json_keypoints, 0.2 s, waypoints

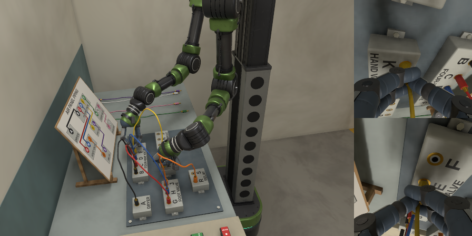R 474 257 77, 4 52 -85, -92 -32 -23, 0, tips 0 -1 141, 12 -2 143, -12 5 145. L 343 377 73, 32 -41 -85, 94 26 22, 0, tips 0 3 142, 12 1 142, -12 -9 145. Base. Camera 309 1222 822, -4 -84 -54, -99 8 -6
{"right": {"points": [469.5, 194.5, 179.0, 483.0, 260.3, 79.0, 464.7, 253.9, 74.3], "thumb": [0.0, -1.3, 141.4], "index": [11.5, -1.7, 143.1], "middle": [-11.5, 4.9, 144.8]}, "left": {"points": [305.3, 426.2, 175.8, 352.7, 379.3, 75.5, 333.9, 374.2, 71.0], "thumb": [0.0, 3.1, 141.9], "index": [11.5, 0.8, 142.4], "middle": [-11.5, -9.1, 145.4]}, "base": [0.0, 0.0, 0.000]}

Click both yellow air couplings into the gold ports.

{"right": {"points": [466.8, 191.7, 165.1, 479.9, 254.6, 63.2, 461.5, 248.1, 58.8], "thumb": [0.0, 22.9, 125.8], "index": [11.5, -18.7, 132.5], "middle": [-11.5, -18.7, 131.6]}, "left": {"points": [304.5, 426.5, 164.4, 352.3, 382.3, 63.1, 333.1, 377.0, 58.4], "thumb": [0.0, -21.4, 125.2], "index": [11.5, 16.3, 133.1], "middle": [-11.5, 16.3, 132.9]}, "base": [-0.1, 0.1, 0.000]}
